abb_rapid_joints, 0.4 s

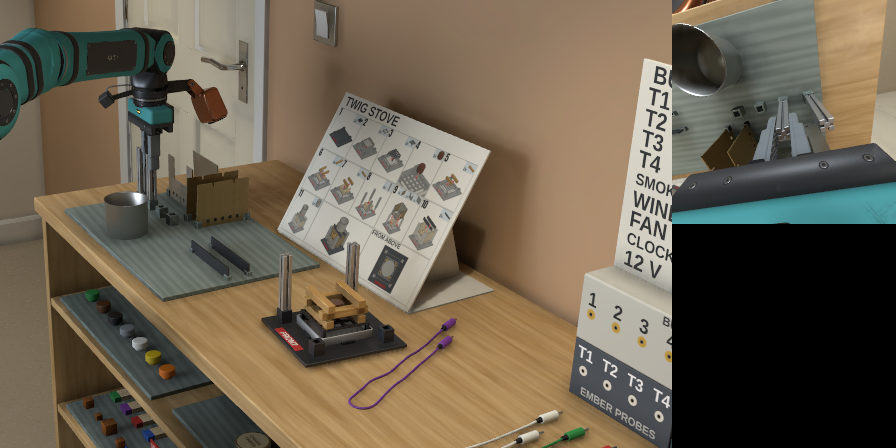R joints -19 12 86 0 81 38, 741 239 108, 0 0 -100, 32 95 0, 16. Base. Camera -669 -1296 795, 74 56 -36, 62 -79 4
MoveAbsJ [-19.3,12.0,86.5,0.0,81.2,38.1], vmax, fine, tool0;
g_MoveTo 15.5;
Set_base [0.0,0.0,0.0];

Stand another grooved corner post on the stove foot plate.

MoveAbsJ [-19.2,12.0,86.6,0.0,81.2,38.0], vmax, fine, tool0;
g_MoveTo 6.5;
Set_base [0.2,0.0,0.0];
